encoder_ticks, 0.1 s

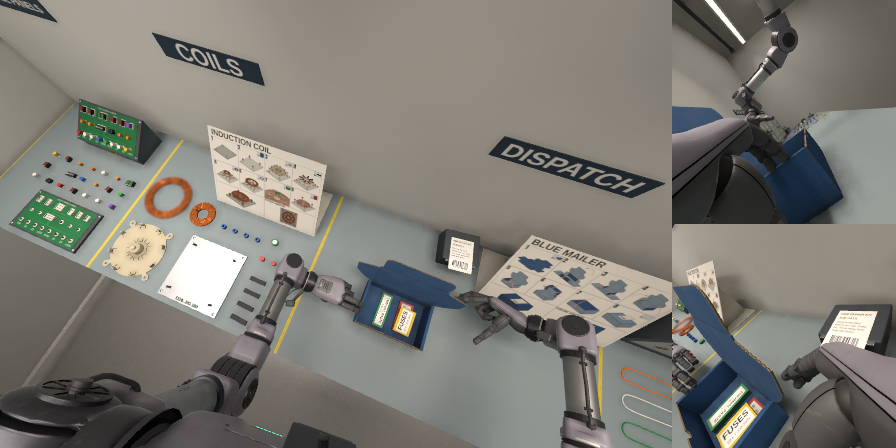R joints -5 40 83 93 -79 -12, 335 -340 1007, -48 67 -56, 88 40 -28, 96, tips 15 -12 123, 26 105 125, 5 107 125, -11 40 66, -27 38 59. L joints -5 -6 78 69 -89 -107, 283 -3 916, -4 -61 -79, 6 79 -62, 77, tips 15 -3 125, 25 -94 125, 5 -95 125, -11 -40 66, -27 -38 60. Torso joints 701. Base. Camera 214 16 1788, 35 10 -93, 28 -96 0
1997,2500,2998,3107,1146,1907,96,15,-12,123,26,105,125,5,107,125,-11,40,66,-27,38,59,1992,1984,2941,2833,1040,833,77,15,-3,125,25,-94,125,5,-95,125,-11,-40,66,-27,-38,60,701,0,0,2048

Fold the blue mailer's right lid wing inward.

1984,2507,3010,3114,1158,1912,96,15,-12,123,26,106,125,5,106,126,-11,40,65,-27,37,59,1988,1978,2941,2804,1051,836,61,15,-3,125,24,-79,126,5,-80,125,-11,-40,66,-27,-38,59,700,0,0,2048
